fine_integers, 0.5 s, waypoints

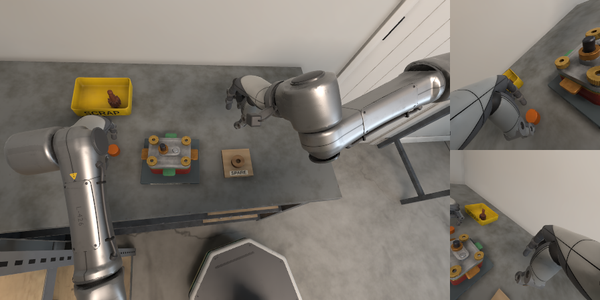R 581 25 1048, 3 17 -99, 100 2 3, 23, tips 14 24 134, 16 78 136, 7 47 80, -11 44 71. L 649 343 903, 0 0 -100, -90 43 0, 27, tips 14 -21 134, 16 -81 135, 7 -47 80, -11 -44 71. Base. Camera 329 208 1506, 33 -26 -91, -33 -93 15
58126,2463,104807,-21201,-21734,-2118,2263,1412,2365,13437,1622,7801,13566,678,4695,7994,-1060,4363,7113,64876,34267,90333,16809,-26481,29,2685,1369,-2085,13411,1637,-8075,13528,684,-4704,8001,-1057,-4360,7124,0,0,0

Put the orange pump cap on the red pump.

58139,2475,104802,-21196,-21728,-2123,2245,1433,2382,13437,1601,7771,13563,672,4712,7921,-1062,4362,7122,64850,34290,87713,16616,-26689,36,2682,1359,-2112,13420,1618,-8018,13536,625,-4701,7959,-1057,-4344,7083,13,1,-1
